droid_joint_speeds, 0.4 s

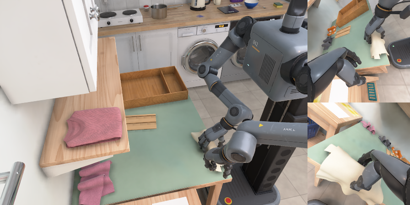R joints 35 17 -94 109 -5 -95 102, 332 102 842, 0 0 -100, 100 2 0, 61, tips 17 9 124, 27 86 125, 6 86 124, -16 83 121. L joints 12 104 -34 135 96 -41 -27, 393 296 962, -10 19 -98, -43 88 21, 43, tips 17 -17 124, 26 -77 125, 6 -76 125, -13 -40 67. Torso joints 735. Base. Camera 681 720 1699, -9 -76 -64, -99 16 -5

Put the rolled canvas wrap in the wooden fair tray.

[0.01, 0.01, 0.01, -0.01, 0.01, 0.02, -0.01, 0.46, 0.000, 0.014, 0.000, -0.001, -0.006, 0.000, 0.000, -0.006, 0.000, 0.001, -0.009, 0.000, 0.00, 0.00, 0.00, 0.00, 0.00, 0.00, 0.00, 0.56, 0.000, 0.000, 0.000, 0.000, 0.000, 0.000, 0.000, 0.000, 0.000, 0.000, 0.000, 0.000, 0.000, 0.000, 0.000, 0.000]
